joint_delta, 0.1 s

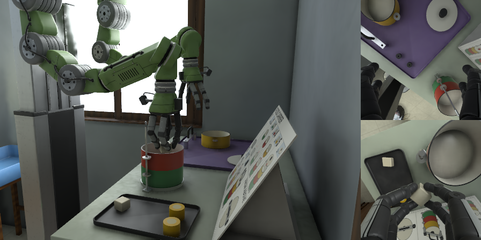R joints -2 2 42 67 123 144 42, 530 -186 165, 0 0 -100, 13 99 0, 10, tips 18 -13 146, 18 13 146, -18 12 146, -18 -13 146. L joints -10 -20 76 60 116 149 -95, 485 142 235, 6 4 -100, 74 -68 2, 126, tips 18 84 141, 18 -85 140, -18 -84 141, -18 84 140. Torso joints 818. Base. Camera 878 -874 384, -40 90 -19, 91 40 1

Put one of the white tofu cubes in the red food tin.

R424531468503507494583490t500503499i500496499m500495498r500504499 L597513444515555444483500t500500500i500500500m500500500r500501500 B500500500
